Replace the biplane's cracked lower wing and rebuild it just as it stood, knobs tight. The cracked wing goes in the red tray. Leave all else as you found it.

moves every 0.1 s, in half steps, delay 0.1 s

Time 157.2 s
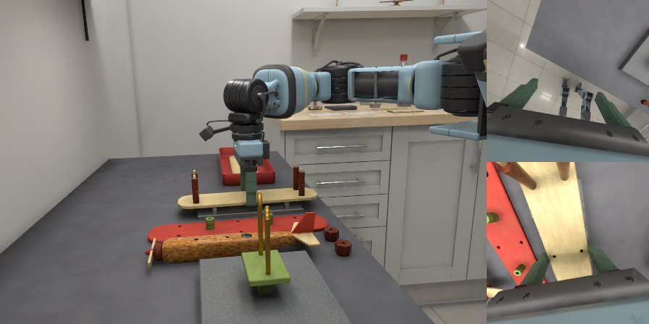C513 R502563448500600500487500599074e561506496 L555522292500600500464500593110e608479238

R501450492
R502458472
R505470451
R506472428
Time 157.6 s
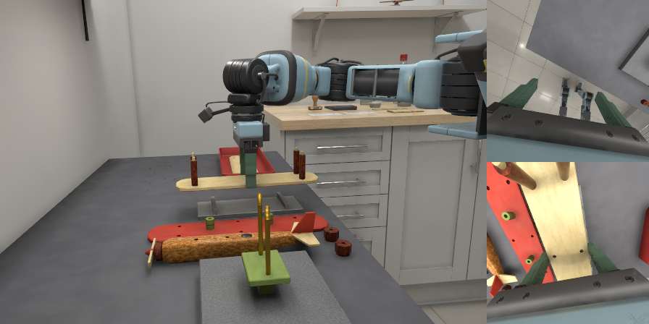C513 R502553445500600500487500599074e559504495 L555522292500600500464500593110e608479238

R507468414e447486464
R506468407e442480458
R508468408
R508468408
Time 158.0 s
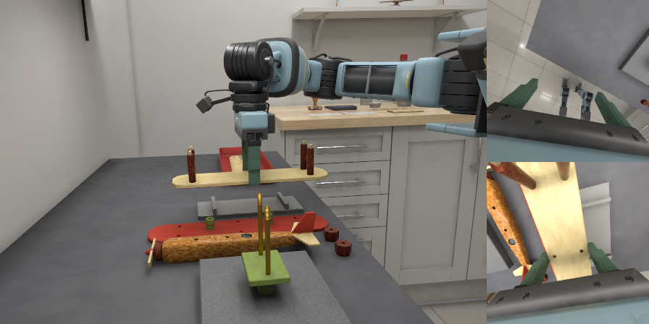C513 R503547427499600500487500599074e549502488 L555522292500600500464500593110e608479238

R508466408
R509468407
R509468407
R506468407
